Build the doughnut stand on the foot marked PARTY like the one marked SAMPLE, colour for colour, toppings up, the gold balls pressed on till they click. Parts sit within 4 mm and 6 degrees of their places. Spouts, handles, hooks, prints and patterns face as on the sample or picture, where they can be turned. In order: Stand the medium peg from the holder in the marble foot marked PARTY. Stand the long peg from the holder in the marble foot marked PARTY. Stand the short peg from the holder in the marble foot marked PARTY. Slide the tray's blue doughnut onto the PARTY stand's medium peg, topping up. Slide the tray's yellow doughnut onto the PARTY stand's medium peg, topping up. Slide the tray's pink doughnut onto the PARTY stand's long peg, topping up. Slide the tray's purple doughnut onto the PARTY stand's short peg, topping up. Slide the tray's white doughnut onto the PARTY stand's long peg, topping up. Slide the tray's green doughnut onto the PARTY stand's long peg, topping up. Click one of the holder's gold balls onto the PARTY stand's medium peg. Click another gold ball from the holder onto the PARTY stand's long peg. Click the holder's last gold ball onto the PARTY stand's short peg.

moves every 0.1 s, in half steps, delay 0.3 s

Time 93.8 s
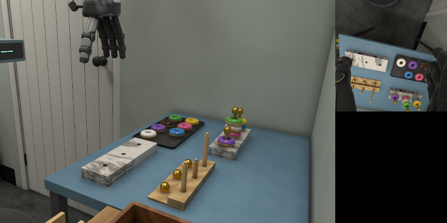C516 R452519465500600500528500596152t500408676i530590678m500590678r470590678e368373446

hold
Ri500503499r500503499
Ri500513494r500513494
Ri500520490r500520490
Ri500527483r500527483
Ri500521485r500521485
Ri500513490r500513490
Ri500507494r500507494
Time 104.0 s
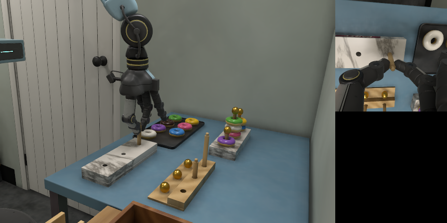C516 R486568440504600509544490589005t500486675i530603673m500515677r470603673e411411421

hold
R498504501t500517492i500504498m500471486r500504498
R498500501t500506497i500501499m500489496r500501499
Rt500499500i500499500m500499500r500499500
Rm500501500
R500500500i500500501r500500501
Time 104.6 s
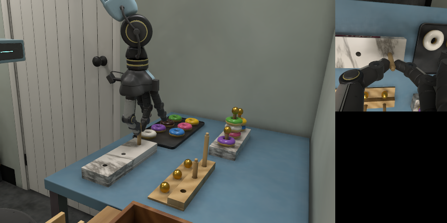C516 R486568440504600509544490589005t500486675i530604673m500515677r470604673e411411421

R500500500t500499500i500501500r500501500
Rt500496500i500503498m500502500r500503498
R500494500t500491500i500508495m500506500r500508495
R500482500t500491500i500508494m500507500r500508494
R503466497t500494500i500515489m500504500r500515489
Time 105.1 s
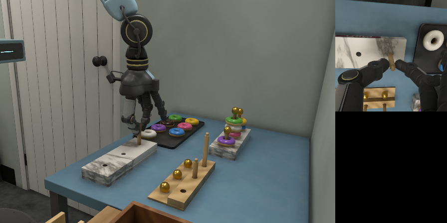C516 R486568440504600509544490589010t500484675i530604673m500517678r470604673e410411421

R512450493i500511492m500501500r500511492
R534446481i500509493r500509493
R560454468
R578468458i500505496r500505496
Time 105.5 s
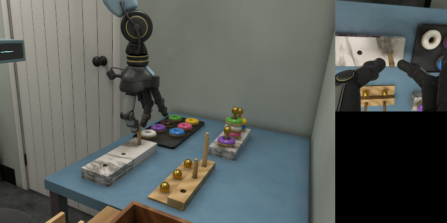C516 R487565440504600509544490589024t500476675i530610669m500523678r470610669e409409421

R585482453
R585488453498500501500i500505496r500505496
R585488453498500499500i500505495r500505495
R585488454i500504496r500504496
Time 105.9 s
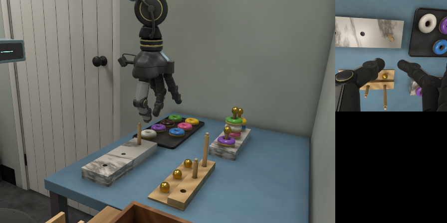C516 R498555434504600509544490589025t500475675i530617664m500523678r470617664e409410419

R585490453i500504496r500504496
R579496456i500503497r500503497
R572502460498500499500
R554508471
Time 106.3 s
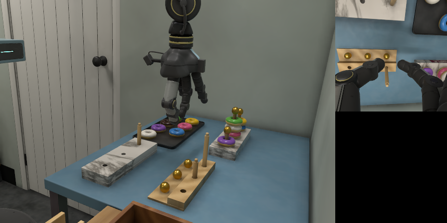C516 R516552423503600509544491589025t500475675i530620661m500523678r470620661e416421417

R531514483i500503497r500503497
R513512494i500503497r500503497
Ri500503497r500503497
Ri500503497r500503497
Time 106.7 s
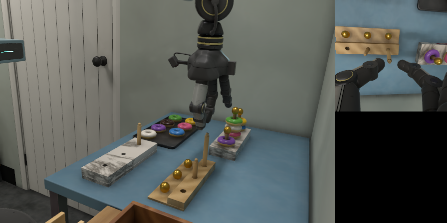C516 R531552415503600508544491589025t500475675i530619662m500523678r470619662e424435416

Rr500503497
Rr500504496
hold
Rr500506495
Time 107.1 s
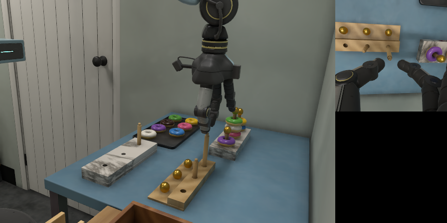C516 R533553414504600508544491589025t500475675i530617664m500523678r470617664e426437416

Ri500506495
hold
R500506500r500505496
R499516498i500505496r500505496
R499530498i500505496r500505496
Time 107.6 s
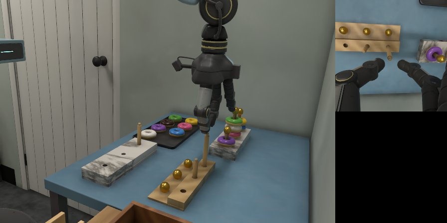C516 R533553414504600508544491589025t500475675i530617664m500523678r470618663e425437416

R500540500t500499500i500506495r500504496
R500540500t500502500m500497500
R500530500t500503500m500496500
R500516500m500496500
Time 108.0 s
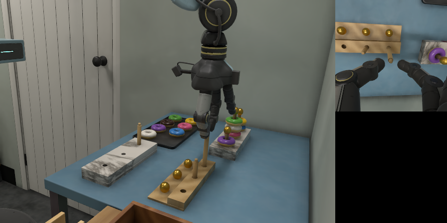C516 R533558414504600508544491589025t500475675i530622660m500523678r470622659e426438416

Rt500503500m500496500
Rt500503500m500496500
Rt500503500m500496500
Rt500503501m500496500
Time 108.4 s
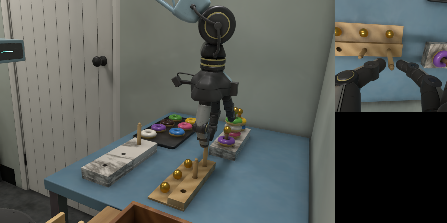C516 R533563414504600508544491589019t500477675i530623658m500519678r470624657e428442416

Rt500503501m500496500
Rt500504500m500496500
Rt500503499m500496498
Rt500512495i500498501m500481491r500495504
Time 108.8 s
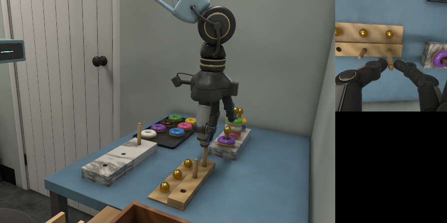C516 R533563414504600508544491589011t500481676i530623658m500515678r470624657e428442416

Rt500521490i500495504m500468482r500493506
Rt500524488i500492507m500464479r500492506
Rt500524488i500493505m500464479r500492506
R500494500i500495504r500492506
R500484500i500495503r500492505
